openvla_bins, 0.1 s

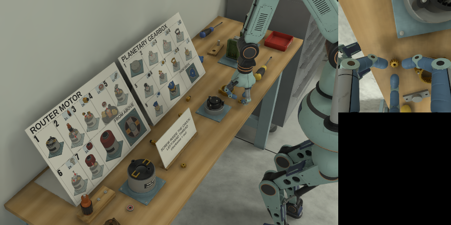R 296 -54 1691, 1 76 65, -29 -62 72, 30, tips 0 -23 132, 20 12 132, -20 12 132. Base. Camera 1086, 0 -75 -66

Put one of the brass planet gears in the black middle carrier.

128 130 130 128 128 128 51 128 129 127 125 126 127 130 127 127 128 128 128
